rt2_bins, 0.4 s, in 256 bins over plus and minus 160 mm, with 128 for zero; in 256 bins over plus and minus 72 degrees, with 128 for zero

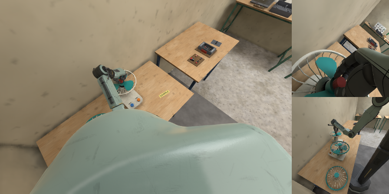R 677 -52 227, 1 0 -100, 47 -88 1, 19, tips 13 36 148, 31 71 149, 8 78 150, -14 52 67. Base. Camera 91 -25 974, 42 -19 -89, -40 -92 0

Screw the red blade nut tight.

0 128 128 128 128 128 128 245 130 128 127 128 129 128 128 128 128 128 128 128 128 128 128
